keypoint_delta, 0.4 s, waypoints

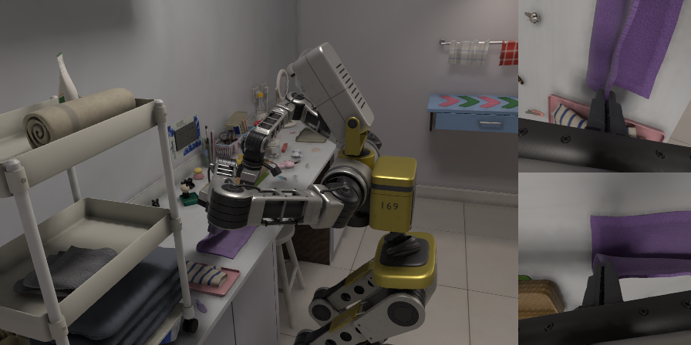R -78 641 1367, -21 97 9, -20 5 -98, 2. L -174 645 1178, -27 95 13, 87 30 -40, 3. Base. Camera 1492, -2 37 93, 100 6 0

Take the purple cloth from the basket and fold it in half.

R527528487481493504486494512 L527527485476492512485491508 B500500500
